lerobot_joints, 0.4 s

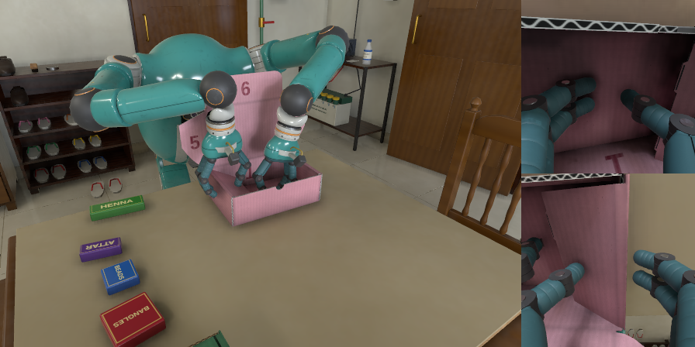R joints 111 47 -59 79 -86 104 -33, 563 -93 78, -14 6 -99, 2 -100 -6, 49, tips 0 -33 146, 12 33 146, -12 33 146. L joints 135 47 -106 82 -57 60 -37, 573 22 36, -3 -25 -97, 2 -97 25, 25, tips 0 21 145, 12 -20 146, -12 -21 146. Torso joints 318. Base. Camera 1234 -332 475, -80 39 -46, 44 90 0
{"right_j1.pos": 111.2, "right_j2.pos": 47.2, "right_j3.pos": -58.6, "right_j4.pos": 79.5, "right_j5.pos": -86.2, "right_j6.pos": 103.6, "right_j7.pos": -33.3, "right_grip.pos": 39, "right_thumb_x.pos": 0.0, "right_thumb_y.pos": -33.0, "right_thumb_z.pos": 145.6, "right_index_x.pos": 11.5, "right_index_y.pos": 32.9, "right_index_z.pos": 146.4, "right_middle_x.pos": -11.5, "right_middle_y.pos": 33.0, "right_middle_z.pos": 146.4, "left_j1.pos": 135.0, "left_j2.pos": 47.0, "left_j3.pos": -106.3, "left_j4.pos": 82.0, "left_j5.pos": -57.2, "left_j6.pos": 60.2, "left_j7.pos": -37.1, "left_grip.pos": 20, "left_thumb_x.pos": 0.0, "left_thumb_y.pos": 21.3, "left_thumb_z.pos": 145.2, "left_index_x.pos": 11.5, "left_index_y.pos": -19.9, "left_index_z.pos": 146.1, "left_middle_x.pos": -11.5, "left_middle_y.pos": -21.2, "left_middle_z.pos": 146.5, "t1.pos": 317.8, "forward.pos": 0.0, "left.pos": 0.0, "turn_left.pos": 0.0}

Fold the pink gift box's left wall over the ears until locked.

{"right_j1.pos": 111.4, "right_j2.pos": 47.1, "right_j3.pos": -59.8, "right_j4.pos": 79.3, "right_j5.pos": -86.3, "right_j6.pos": 102.9, "right_j7.pos": -33.7, "right_grip.pos": 36, "right_thumb_x.pos": 0.0, "right_thumb_y.pos": -33.8, "right_thumb_z.pos": 145.8, "right_index_x.pos": 11.5, "right_index_y.pos": 28.4, "right_index_z.pos": 146.4, "right_middle_x.pos": -11.5, "right_middle_y.pos": 28.5, "right_middle_z.pos": 146.4, "left_j1.pos": 133.8, "left_j2.pos": 46.8, "left_j3.pos": -106.2, "left_j4.pos": 81.5, "left_j5.pos": -56.9, "left_j6.pos": 59.8, "left_j7.pos": -38.0, "left_grip.pos": 27, "left_thumb_x.pos": 0.0, "left_thumb_y.pos": 21.1, "left_thumb_z.pos": 145.0, "left_index_x.pos": 11.5, "left_index_y.pos": -34.5, "left_index_z.pos": 150.1, "left_middle_x.pos": -11.5, "left_middle_y.pos": -25.5, "left_middle_z.pos": 147.8, "t1.pos": 316.9, "forward.pos": -0.1, "left.pos": -0.1, "turn_left.pos": 0.0}
